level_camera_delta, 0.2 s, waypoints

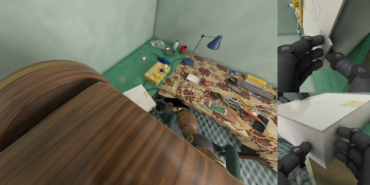R 137 736 325, -94 13 30, 31 0 95, 39, tips 0 -30 144, 23 29 146, 0 27 146, -23 26 146. L -90 695 324, 51 37 77, -21 93 -31, 0, tips 0 9 145, 23 -8 146, 0 -8 146, -23 -7 146. Camera 1497, 0 85 53, 100 0 0

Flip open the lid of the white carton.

R501500501500500500485t500503500i500496500m500498500r500499500 L502500501500501500500t500483491i500510496m500510496r500507497
